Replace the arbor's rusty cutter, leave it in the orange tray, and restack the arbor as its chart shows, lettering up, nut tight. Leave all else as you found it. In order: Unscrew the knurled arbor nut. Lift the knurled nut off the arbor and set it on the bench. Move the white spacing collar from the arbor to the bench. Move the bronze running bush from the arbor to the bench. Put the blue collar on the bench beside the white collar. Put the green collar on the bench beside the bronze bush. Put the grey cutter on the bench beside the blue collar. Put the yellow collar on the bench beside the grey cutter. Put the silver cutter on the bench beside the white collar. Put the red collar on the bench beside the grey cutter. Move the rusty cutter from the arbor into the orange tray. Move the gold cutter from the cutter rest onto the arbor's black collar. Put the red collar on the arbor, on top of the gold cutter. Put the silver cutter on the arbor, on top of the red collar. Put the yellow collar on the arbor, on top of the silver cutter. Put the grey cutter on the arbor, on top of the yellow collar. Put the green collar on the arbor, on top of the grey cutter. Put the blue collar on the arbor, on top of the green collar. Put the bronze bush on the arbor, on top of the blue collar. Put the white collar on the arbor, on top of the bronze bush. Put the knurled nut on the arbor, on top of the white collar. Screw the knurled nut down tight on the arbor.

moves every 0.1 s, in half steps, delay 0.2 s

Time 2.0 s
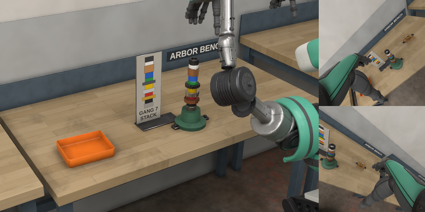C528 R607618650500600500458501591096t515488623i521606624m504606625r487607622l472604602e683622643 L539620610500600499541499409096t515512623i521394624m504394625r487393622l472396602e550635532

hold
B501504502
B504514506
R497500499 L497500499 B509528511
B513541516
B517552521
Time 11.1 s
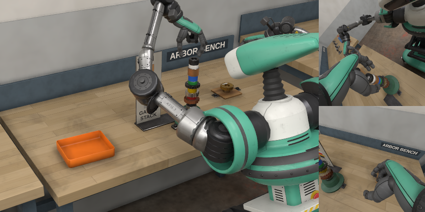C528 R585683692458587473445500584032t515515624i515579625m506544574r490540566l478539560e690677654 L531658653500600500400500491048t515484625i524422625m506422625r490460566l479461560e496661590

L512508545503524501500e562468536
L507502529503516501500e548480524
L504502511e524490512
hold
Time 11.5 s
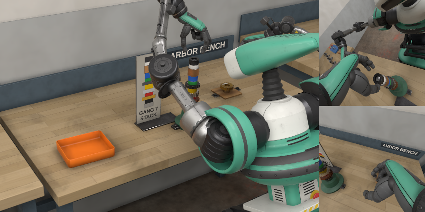C528 R585683692458587473445500584032t515515624i515579625m506544574r490540566l478539560e690677654 L535660662500600500400500510048t515484625i524422625m506422625r490460566l479461560e509654598

hold
hold
hold
hold
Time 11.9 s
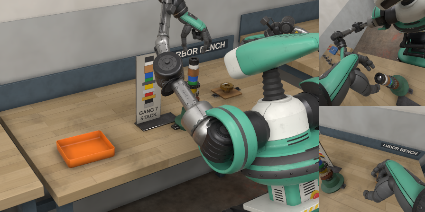C528 R585683692459587473445500584032t515515624i515579625m506544574r490540566l478539560e690678654 L535660663500600500401500510048t515484625i524422625m506422625r490460566l479461560e510653598

L502506499
L502516499
L502526499
L502534499t500495500i500503500m500503500
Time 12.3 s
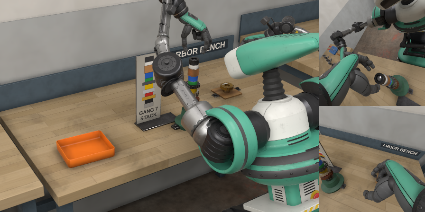C528 R585683692458587473445500584032t515515624i515579625m506544574r490540566l478539560e690678654 L535662662500600500401500510048t515484625i524422625m506422625r490460566l479461560e509655598

L500540500t500493500i500505500m500505500
L500540500i500505500
L499530498t500495500i500505500m500505500
L501520497t500501500i500505500m500505500
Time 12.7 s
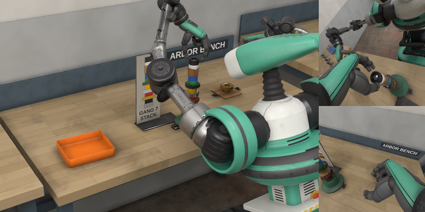C528 R585683692458587473445500584032t515515624i515579625m506544574r490540566l478539560e690678654 L535669662500600500401500510039t515479625i524426625m506426625r490460566l479461560e504660597

Lt500501500i500505500m500505500
Li500505500m500505500
L500500500i500505500m501500500
Lt500498500i500501500m500501500
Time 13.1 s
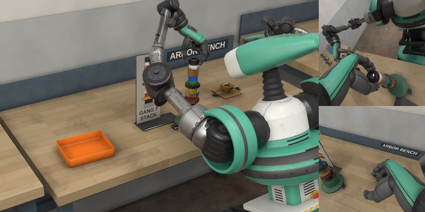C528 R585683692458587473445500584032t515515624i515579625m506544574r490540566l478539560e690678654 L535672662500600500401500510035t515481625i524432626m506431626r490460566l479461560e502662597

Lt501484496i499506498m500507497r500500498l500500499
Lt502473492i498512496m499513495r500500497l501500497
L500500500t502472492i498514496m499514495
L502498499500494500500r500500497
L503498501500484500500t503472492i498515496m500515495r500500497l501500497
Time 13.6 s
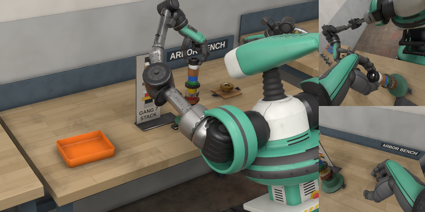C528 R585683692459587473445500584032t515515624i515579625m506544574r490540566l478539560e690678654 L535672662500600500401500510031t515477624i524432625m506432625r490460564l479461558e502662597

L500498500500472500500t503468489i498516495m500516494e475500480
L500498500502464499500t504464487i498517494m500517493r500500497
L498498501502458499500t504462485i498518493m499518492r500500497l500500498
L498498501500454500500i497518494l500500498
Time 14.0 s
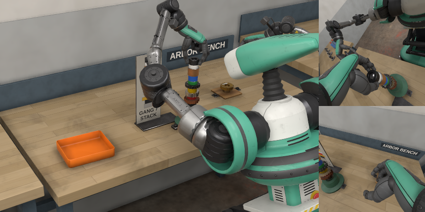C528 R585683692459587473445500584032t515515624i515579625m506544574r490540566l478539560e690679654 L535672662500600500400500494030t514478624i524434625m506432625r490460561l479461555e498662593

L500498500500446500500t505463486r500499497l500500498e465498460
L500498500500436500500
L498498501502422499500l500499499e460488443
Re504498499 L498498501502404499500
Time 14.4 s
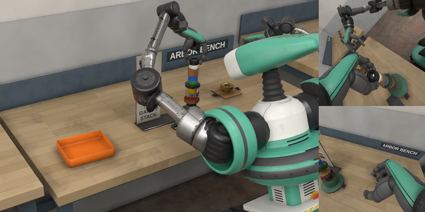C528 R585683692458587473445500584032t515515624i515579625m506544574r490540566l478539560e690678654 L535672662499600500409499458030t515477624i523433625m505432625r490459558l479461553e491662586

L498498501502390499500r500499499l500499499
L499496498502386499500
L499498498501384497500
L500498500499384498500t502464486i498520493r499499499l500499499e524440486
